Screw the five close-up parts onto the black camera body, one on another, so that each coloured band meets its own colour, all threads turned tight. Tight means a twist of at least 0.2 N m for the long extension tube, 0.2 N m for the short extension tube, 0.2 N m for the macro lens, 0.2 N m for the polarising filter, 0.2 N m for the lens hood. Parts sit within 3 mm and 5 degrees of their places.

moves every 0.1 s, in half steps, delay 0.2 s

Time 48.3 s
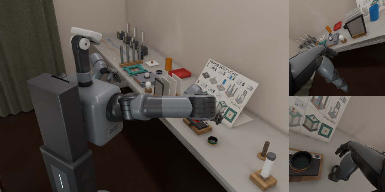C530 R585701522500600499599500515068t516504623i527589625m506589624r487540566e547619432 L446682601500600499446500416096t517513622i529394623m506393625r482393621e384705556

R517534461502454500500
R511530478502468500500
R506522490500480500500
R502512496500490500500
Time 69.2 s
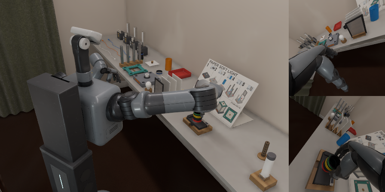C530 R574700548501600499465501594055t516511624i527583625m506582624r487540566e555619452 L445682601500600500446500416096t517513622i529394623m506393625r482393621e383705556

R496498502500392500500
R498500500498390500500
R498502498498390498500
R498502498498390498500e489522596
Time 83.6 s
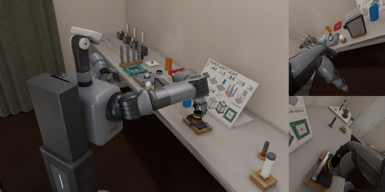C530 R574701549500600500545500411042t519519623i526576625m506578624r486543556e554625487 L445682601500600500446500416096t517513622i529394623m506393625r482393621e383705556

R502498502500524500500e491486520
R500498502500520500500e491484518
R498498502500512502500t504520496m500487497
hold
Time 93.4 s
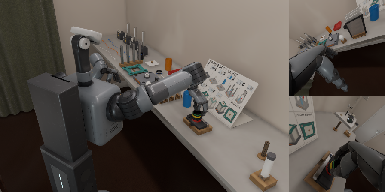C530 R575700549500600500557500418038t517517624i525566624m506577625r487542557e550611490 L446683601500600500446500416096t517513622i529394623m506393625r482393621e383705556

R498500498500450500500t500495500i501508501m500505500r500499501
R498500498500440500500t500492500i501515501m500508500r500499505e507486458
R498500496500442498500i501515500m500505499r500498506
R498498498502464498500i501508500m500500499r500499506
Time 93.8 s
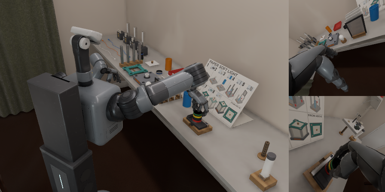C530 R575701549500600499576500435048t518513624i526573624m506581625r487541558e551611486 L446683601500600499446500416096t517513622i529394623m506393625r482393621e383705556

R500500500502486500500t500501500i500501500m500498500r500500505
hold
R500500500t500503500
Rt500503500i500497500m500497500r500500501
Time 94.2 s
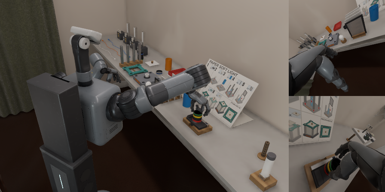C530 R574701549500600500589500454057t517509624i527583625m506583625r487540566e552609480 L446683601500600500446500416096t517513622i529394623m506393625r482393621e383705556

Rt500505500i500495500m500495500
Rm500495500
Rt499499500i500495500m500495500
Ri500495500m500495500
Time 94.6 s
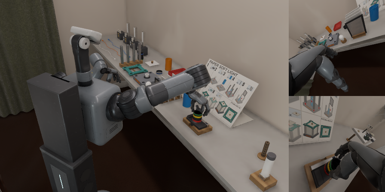C530 R574701549500600500589500454051t517512624i526579625m506578625r487540567e552609480 L446682601500600500446500416096t517513622i529394623m506393625r482393621e383705556

Ri500495500m500495500
Ri500495500m500495500
Ri500495500m500500499
Ri500495500
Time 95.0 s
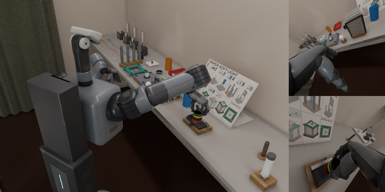C530 R575701549500600500589500454047t517510624i526573625m506574625r487540567e552609480 L446682601500600500446500416096t517513622i529394623m506393625r482393621e383705556

Ri500495500m500501500
Rt500505500i500498500m500497500
Rt501513499i500495499m500493499r500500498
Rt501521497i499491497m500490497r500500497
Rt501522497i499490497m500490497
R498500500500504500500t501523496i499488497m500488497r500500497
R500500500500522500500r500500497
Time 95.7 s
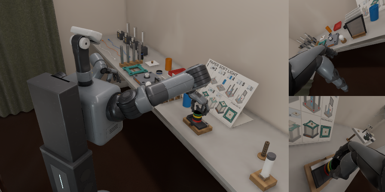C530 R574701549500600500589500454043t517512624i526570625m506573624r487540564e552609480 L446683601500600500446500416096t517513622i529394623m506393625r482393621e383705556

R500500502500540502500
R500498502500546502500r500500497e491504538
R498498502500544500500t506522497m500486496
R496500502500536500500
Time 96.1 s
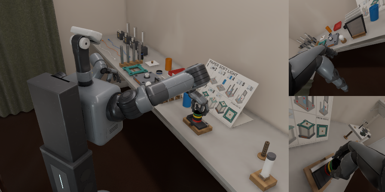C530 R575701549500600500581500441042t513513623i525569624m506574625r487540562e551610483 L446682601500600500446500416096t517513622i529394623m506393625r482393621e383705556

R496500500500528502500t506520497r500501498
R496502500500516502500t503518497m500484495r500501498
hold
hold
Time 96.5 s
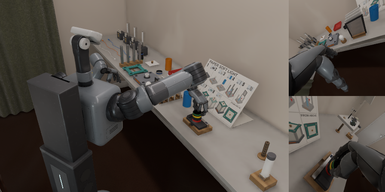C530 R576700549500600500561500421035t517517623i525564624m506574625r487541559e550611489 L446682601500600500446500416096t517513622i529394623m506393625r482393621e383705556

Rt498514497i500496499r500501499
Rt498510498i500497499m500488496
R494502502500506500500t499503500i500499500m500496499
R492502502500510500500t500499500i500501500m500501500r500499501
R492502500502504502500t500498500m500501500
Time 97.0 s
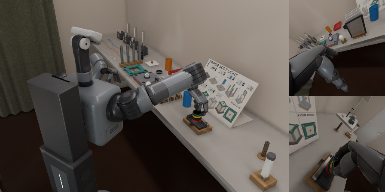C530 R576700549500600500560500420031t520520623i525562623m506573625r487542557e550611489 L446683601500600500446500416096t517513622i529394623m506393625r482393621e383705556

R492502500502492502500t500498500i500502500m500501500
R494502498500470500500t500497500i500502500m500501500
R496502498500450500500t499494500i501507500m500504500r500500501
R496500498500440500500t497490500i502517501m500508500r500499505e505484460
